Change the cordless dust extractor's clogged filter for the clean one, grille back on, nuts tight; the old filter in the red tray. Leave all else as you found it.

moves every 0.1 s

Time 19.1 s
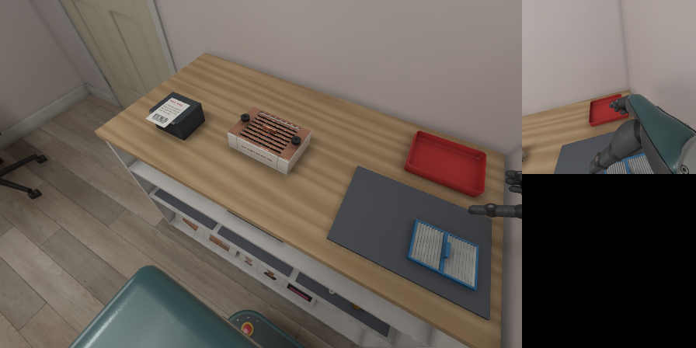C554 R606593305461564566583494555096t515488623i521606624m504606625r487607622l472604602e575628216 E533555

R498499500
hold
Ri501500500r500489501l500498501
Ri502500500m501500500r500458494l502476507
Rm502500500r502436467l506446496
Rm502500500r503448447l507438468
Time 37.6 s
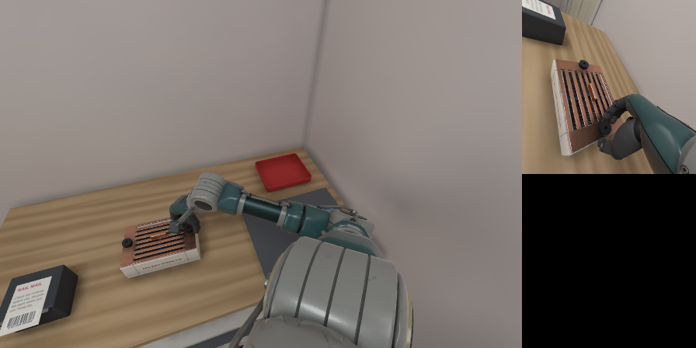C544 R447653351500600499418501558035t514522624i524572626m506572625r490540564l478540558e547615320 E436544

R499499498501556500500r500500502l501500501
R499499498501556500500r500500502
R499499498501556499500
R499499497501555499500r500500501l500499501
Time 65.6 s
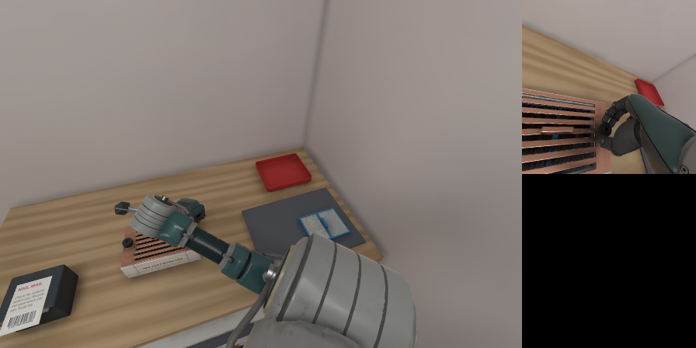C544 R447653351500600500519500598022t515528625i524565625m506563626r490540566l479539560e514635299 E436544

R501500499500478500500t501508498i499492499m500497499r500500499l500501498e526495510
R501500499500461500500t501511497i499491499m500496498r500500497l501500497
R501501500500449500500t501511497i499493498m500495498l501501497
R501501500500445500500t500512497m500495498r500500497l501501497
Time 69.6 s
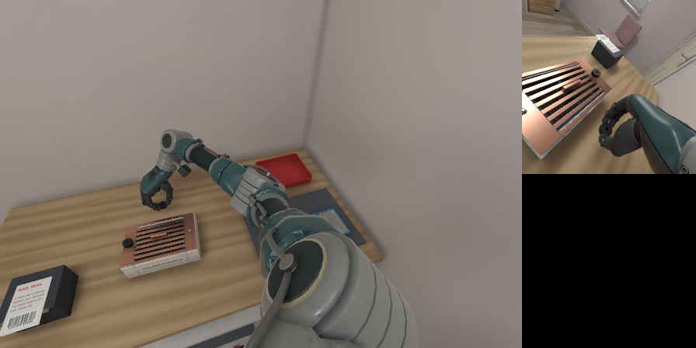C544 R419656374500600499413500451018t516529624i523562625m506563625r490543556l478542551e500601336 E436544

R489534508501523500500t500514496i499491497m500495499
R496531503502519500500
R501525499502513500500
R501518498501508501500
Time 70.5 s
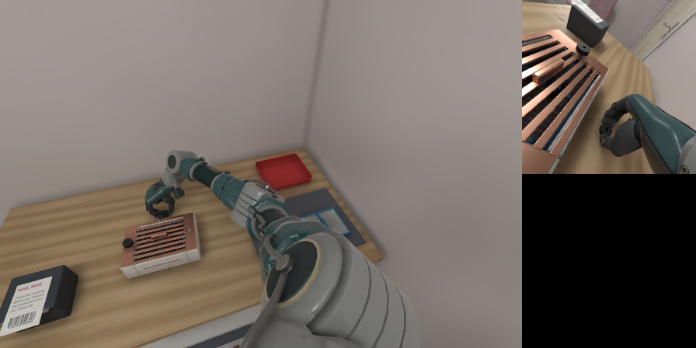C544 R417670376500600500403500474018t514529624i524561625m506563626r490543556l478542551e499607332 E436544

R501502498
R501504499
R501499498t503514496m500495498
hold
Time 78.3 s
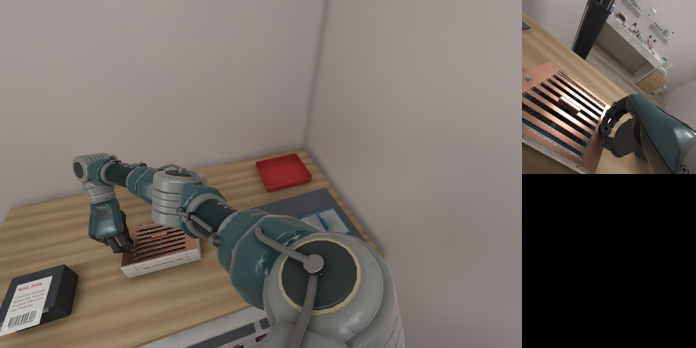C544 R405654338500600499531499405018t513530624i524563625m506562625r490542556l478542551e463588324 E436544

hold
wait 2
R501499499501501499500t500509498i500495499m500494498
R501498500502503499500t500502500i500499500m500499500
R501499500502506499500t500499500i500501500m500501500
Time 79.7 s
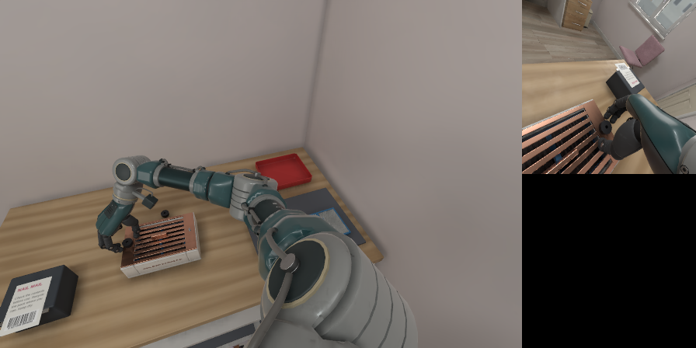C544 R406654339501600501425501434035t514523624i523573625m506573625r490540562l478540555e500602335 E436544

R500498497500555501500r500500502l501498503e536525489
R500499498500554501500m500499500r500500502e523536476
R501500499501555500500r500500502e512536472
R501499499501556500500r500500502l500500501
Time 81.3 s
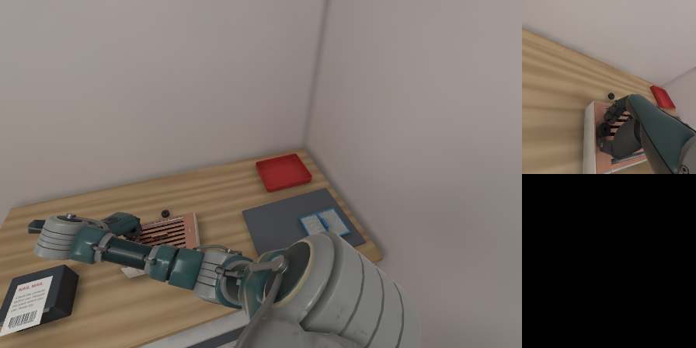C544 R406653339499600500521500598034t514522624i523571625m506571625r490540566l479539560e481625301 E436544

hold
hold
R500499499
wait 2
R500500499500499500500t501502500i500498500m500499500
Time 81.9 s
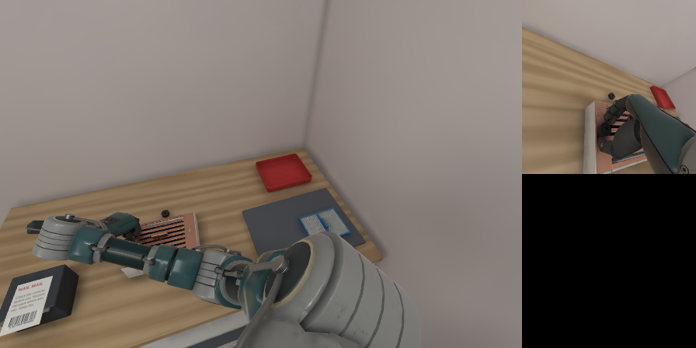C544 R406653338500600500520500598034t514522624i523571625m506571625r490540566l479539560e481625301 E436544

R500500499500498500500t501505500i500495500m500496500
hold
R501499500500498500500t500505500i500495500m500496500
Rt500504500i500495500m500496500
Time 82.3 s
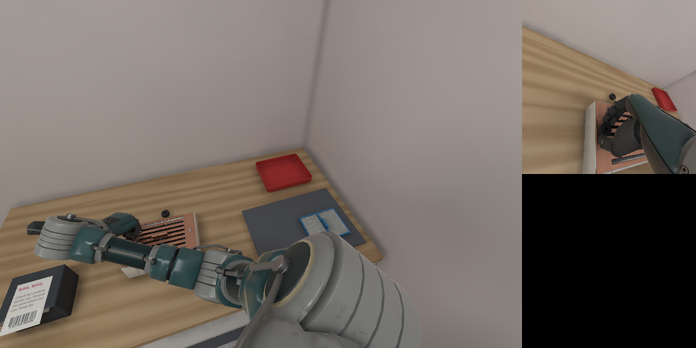C544 R406653339500600500518500598024t515528624i523566625m506567625r490540566l479539560e481625302 E436544

R500500499500498500500t500504500i500495500m500496500
R500500499500495500500t500499500i500495500m500496501
R501500499500488500500t500502499i500499499m500499500
R501500499500472500500t501508498i500497499m500498499r500500498l500500499e526503518
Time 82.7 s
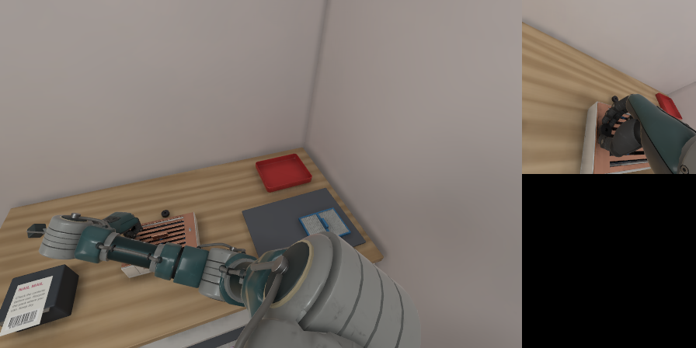C544 R406653339500600500510500600021t515527625i524562626m506565626r490540566l479539560e483626303 E436544

R501501499500455500500t501514496i499496498m500496497r500500497l500500497
R501501500500446500500t500515496i499494498m500494497l501500497
R501501501499444500500r500500497
R501501501499444500500r500500497l501501498e541482536
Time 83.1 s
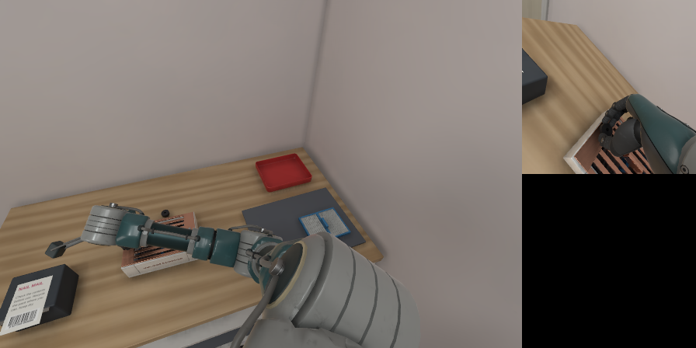C544 R405653338500600500437501578018t517530624i523561625m506564624r490540563l479539556e500625314 E436544

R501501501500443500500l501500498
R501501502500443500500r500500497l500500498
R500501502499444500500t498514496l500500498
R500501502499446500500
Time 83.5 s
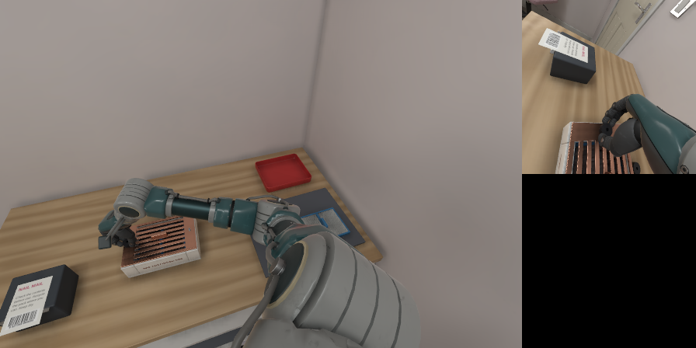C544 R405654338501600500401501510018t517529624i523561625m506563624r490540560l479540554e509615328 E436544

R499501501499447501500m500496499r500501497l500501498e493470525
R500501502499448501500e483470522
R500501502499449501500
R499501502499448500500t497514496r500501499l500501499
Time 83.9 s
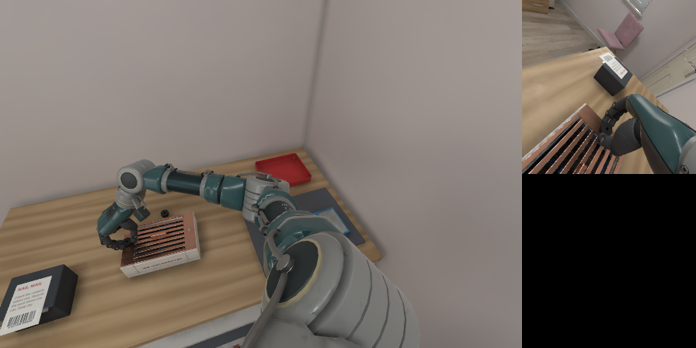C544 R405653338501600500414501450018t518530624i524562625m507564624r490541557l479541552e503604336 E436544

R499501501499445500500
R498501500499444500500
R498500500500443500500t496513496r499501499
R498500499500443500500
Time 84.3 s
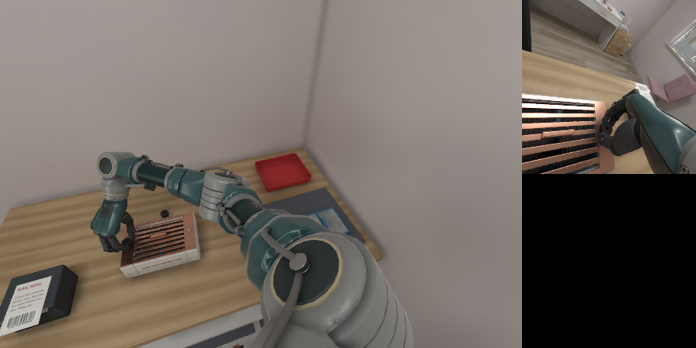C544 R405653339500600500473500404018t518531624i524563625m507564624r490542557l478541552e481597332 E436544

R499500499500444500500
R499499498500457500500t495511497i499493498m499494498r500501499l500500499
R499499498500478499500
hold
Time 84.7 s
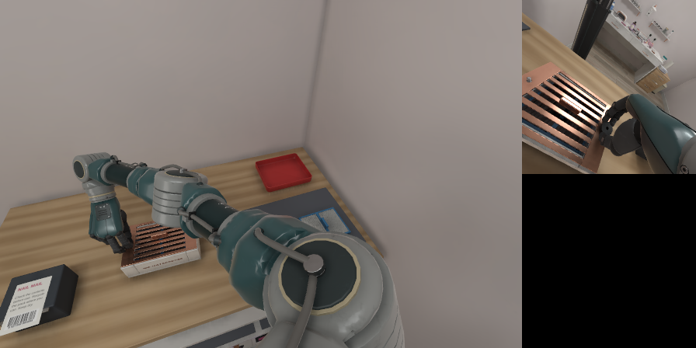C544 R406653339500600500530500405018t517531624i524563625m506565625r490543556l478542551e463588324 E436544

hold
Rt496510497
R499499497500501501500t498505499i499497499m500497499
R499499498500503501500t501500500i500501500m500499500
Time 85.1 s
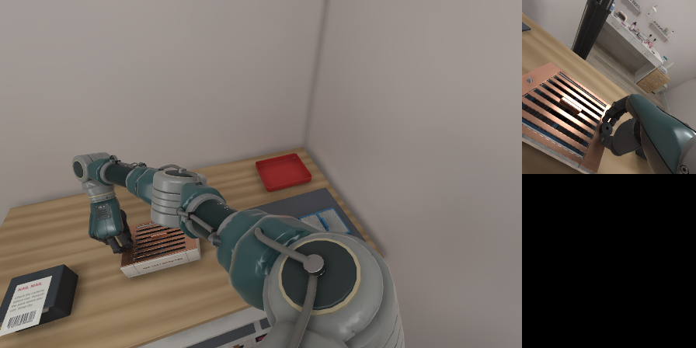C544 R406653339500600500530500404019t516531624i524564625m506566625r490543556l478542551e462588323 E436544

R499499498500506500500t500499500m500501500
R499499498501511500500t500498500i500502500m500501500
R500499498501527500500t499498500i500502500m500502500
R501499499501545500500t499497500i500502500m500503500e552523524
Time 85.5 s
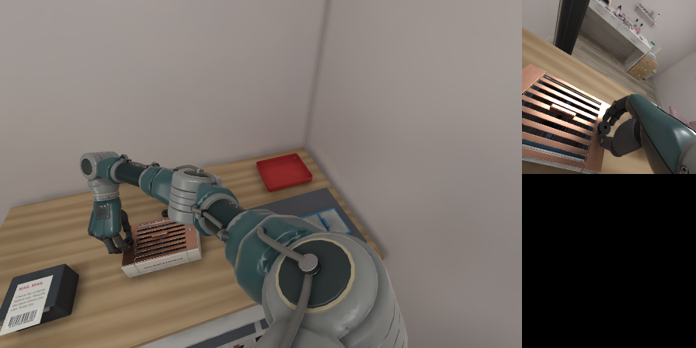C544 R406653339500600500503500400024t517528624i525567625m506568625r490543556l478542551e469591327 E436544

R503499500500555500500t499494500i499504500m500504500r500499502l500500503
R503499499500557501500t499494500i499504500r500498506l500499503
R501499498500557501500r500499505l501498506
R500499498501557501500t499498500i500501500r500499503l501499503
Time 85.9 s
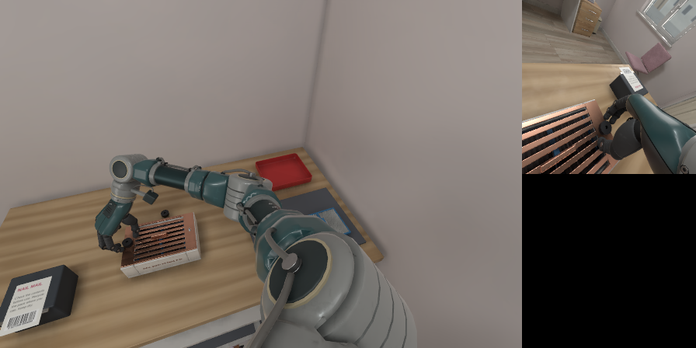C544 R406653339501600500431501427033t516523624i524571625m506571625r490541561l478540555e494601334 E436544

R500500498501556501500r500498504
R500500497500555501500l500500502e536523490
R500500498500554501500r500499503e523536476
R500500498500555500500r500500502e512537471
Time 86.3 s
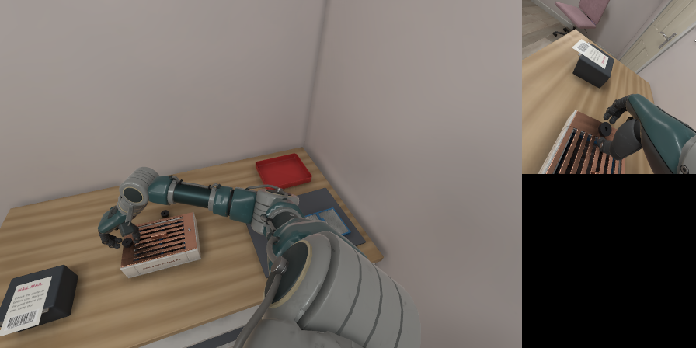C544 R405653338500600499401500485034t515522624i524571625m506571625r490539564l478540557e509610331 E436544

R500500499501556500500l500500502
R500499499502557500500r500501501
R500500498502557500500r500501501
R500499498501557500500
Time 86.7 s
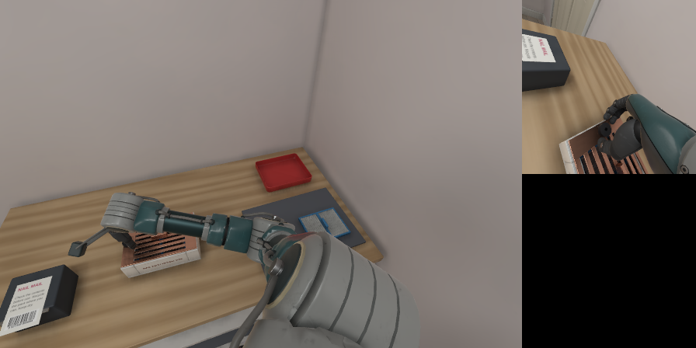C544 R406653338500600499419500559034t515522624i524571625m506571625r490540566l478540559e507621320 E436544

R500499498501557500500l501499501
R500499498501558499500
R500500497501558499500
R500499496501556499500e448495472
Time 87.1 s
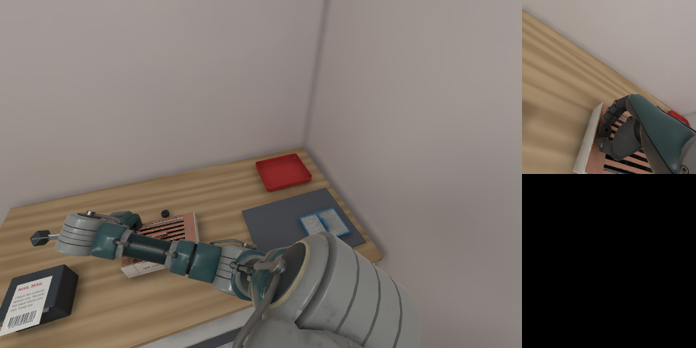C544 R406653339498600500496500600034t515522624i524571625m506571625r490540566l479539560e490627306 E436544

R500499496501539498500e463491486
R501498498501518498500
R502499499500504499500
hold
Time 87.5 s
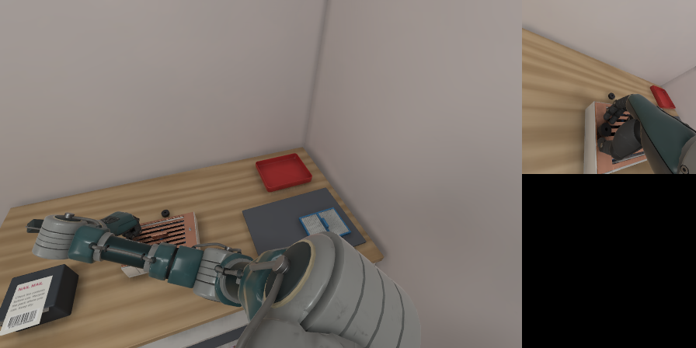C544 R406653339499600500521500598034t515522624i524571625m506571625r490540566l479539560e481625302 E436544

Rt500501500i500498500m500499500
R500500498500499499500t500505500i500495500m500495500
R500500499500498499500i500495500
R501500500500498500500t500504500i500495500m500495500
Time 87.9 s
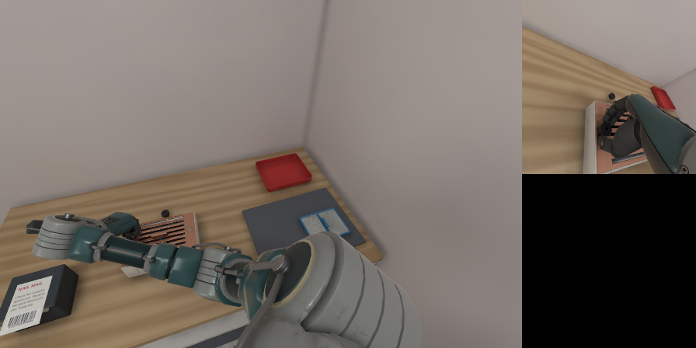C544 R406653339500600500519500598025t515526624i524567625m506567625r490540566l479539560e481625303 E436544

R501499500500498500500t500504500i500495500m500495500
R501499499500498500500i500495500m500495500
R500499499500498500500t500499500i500495500m500495500
R501500499500495500500t500502500i499498500m500499500
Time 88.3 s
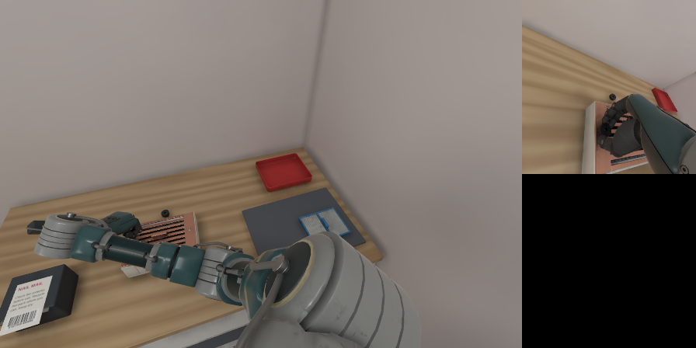C544 R406653339500600500517500599021t515527625i524563626m506563626r490540566l479539560e482625303 E436544

R501500499500491500500t500508498i499497499m500498499r500500499l500500499
R500500499500475500500t501515497i499495498m500496498r500500497l500500497
R500501499500458500500t501516495i499493497m500495497l501500497
R501501500500447500500i499492498m500493498r500500497e547498531
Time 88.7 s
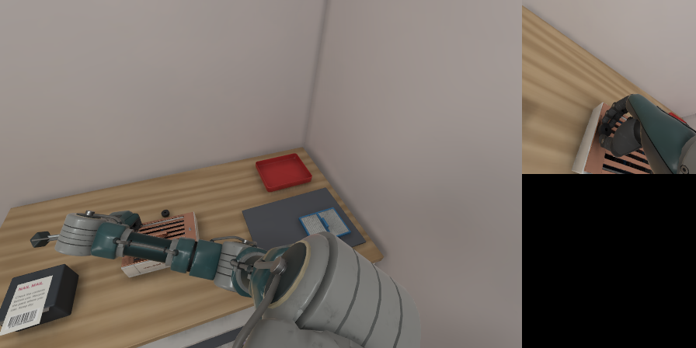C544 R406653339500600500475500597019t515529624i524563625m506562625r490540563l479539557e490626308 E436544

R500501500499444500500t501515496i499492498m500494498r500500497l501501497
R500501500499444500500
R500502500499444500500r500500497
R500502500499444500500r500500497l500500498
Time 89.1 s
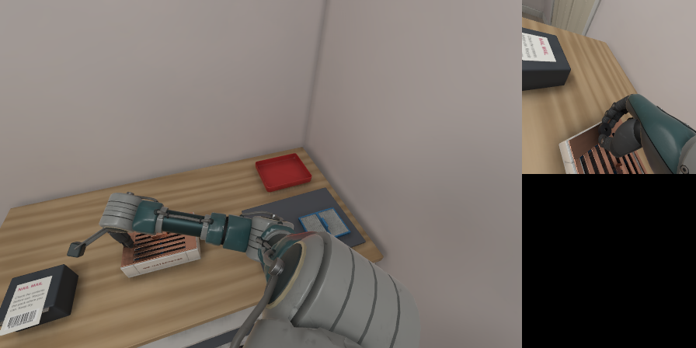C544 R405653339501600500414501551019t516528624i524562625m506561625r490540560l479540555e506621321 E436544

R501502500499443500500
R501502500499445500500r500501497l500500498
R501502500499447500500e495468526
R501502500499448500500e485467523
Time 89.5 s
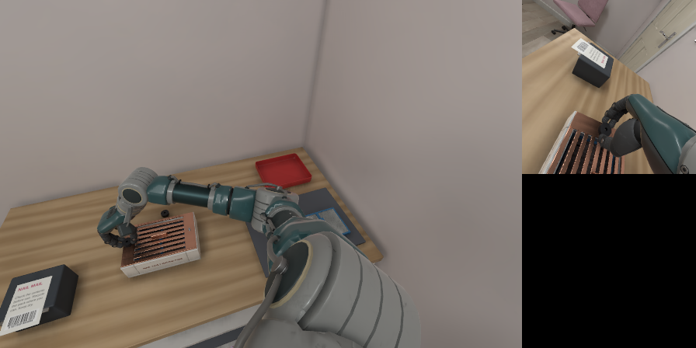C544 R405653338501600501401501486018t516528624i524562626m506561625r490541558l479540552e509609332 E436544

R501501501499449500500t499515496r499501499l500501499
R501501500499448500500
R501502500499446500500
R501501500499444499500i498491497r500501499l500501499
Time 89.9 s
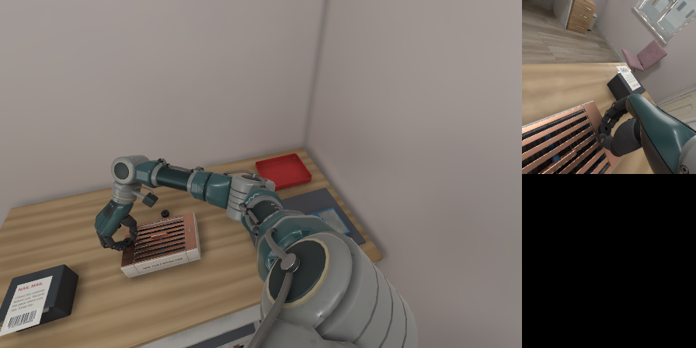C544 R405653339499600500443500418018t517529624i524563626m506562625r490541557l478541552e495602335 E436544

R501501500499443499500
R501501499500443499500
R501501499500444499500
R501500499500454499500
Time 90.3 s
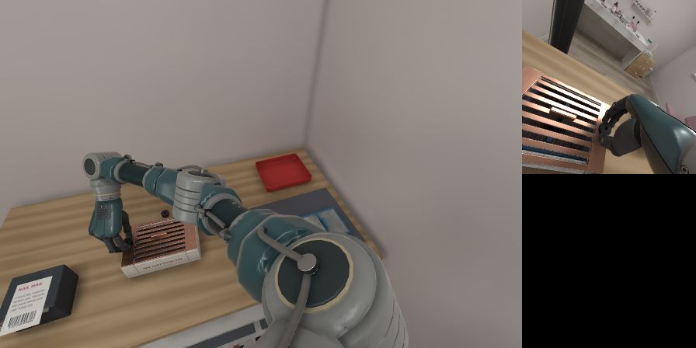C544 R405654339499600500517500401018t517530624i524564626m506562625r490542556l478542551e470592328 E436544

R501500499500474499500
hold
Rt497513496r500501500
hold
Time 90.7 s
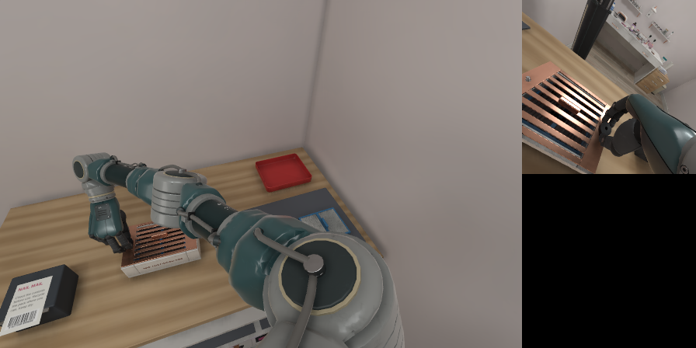C544 R405654339499600499530499405018t515530624i524564626m506563625r490543556l478542551e462588323 E436544

R501500499t499507499i499494499m500496499
R501499500501502499500t501500500i500499500m500499500r500499500
R501499500501504500500t501499500i500501500m500501500
R501499500501507500500t501498500i500501500
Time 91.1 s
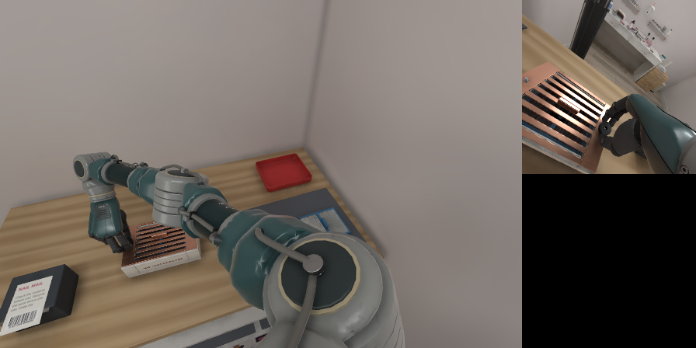C544 R405653339499600500527500404021t516529624i525566626m506565626r490542556l478542551e463588324 E436544

R501500499501517500500t500498500i500501500m500501500
R501500499501535499500t500497500i500502500m500502500e538517519
R502500499500550500500t500494500i499506499m500506499r500499502l500499501
R503498499500556500500t499495500r500499506l501498505
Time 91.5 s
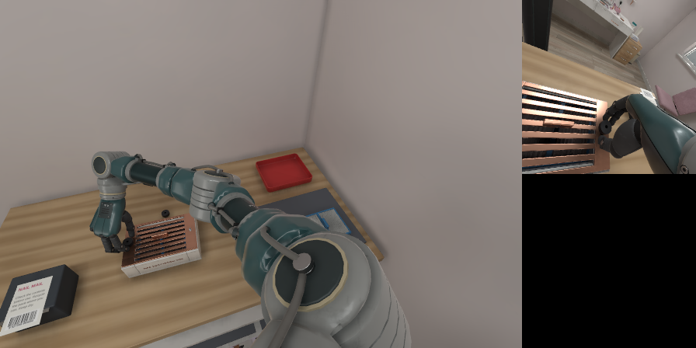C544 R406654339500600501486501401027t516526624i524569626m506567626r490542556l478541551e478595331 E436544

R502498499500558501500i499503499r500499505l500499504
R501499498500558501500l500499503
R501499498500557501500i500499500r500500502l500500502
R500499498500556500500r500500502e543515499
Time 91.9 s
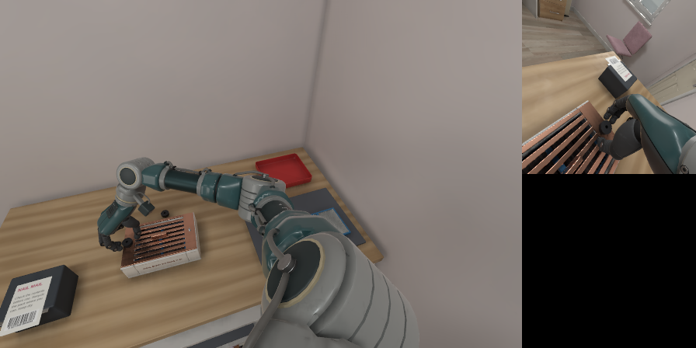C544 R406653339501600500414501448034t515523624i524572625m506571625r490541562l478540556e502603335 E436544

R499499497500555501500e530529484
R500500497501554501500r500500502l500500502e519536474
R501500498501555500500r500500502
R501499500501556500500r500500502
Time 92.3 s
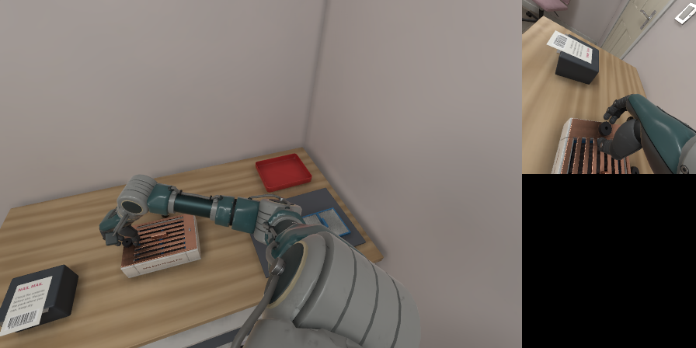C544 R406653338500600499402500521034t515523624i524571625m506571625r490540564l478540558e511614328 E436544

R500499499501557500500r500500502l501500501e485528469
R500499498501558500500l501500501
R500499498501558500500
R500499498501557500500l500499501
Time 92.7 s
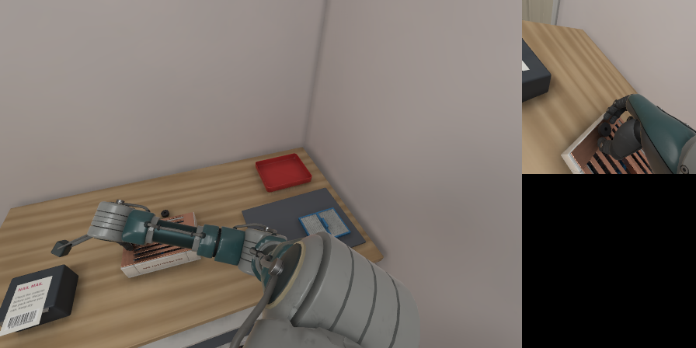C544 R406653339499600499439500579034t515523624i524571625m506571625r490540566l479540559e502625315 E436544

R500499498501557499500
R500499497501557498500
R500498496501551498500e452491480
R500499496501531499500e471490493
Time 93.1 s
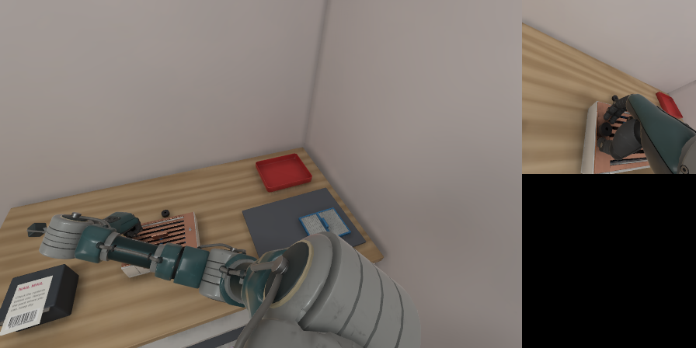C544 R406653339499600500517500599034t515523624i524571625m506571625r490540566l478539560e484626303 E436544

hold
hold
R501499498500500499500
hold
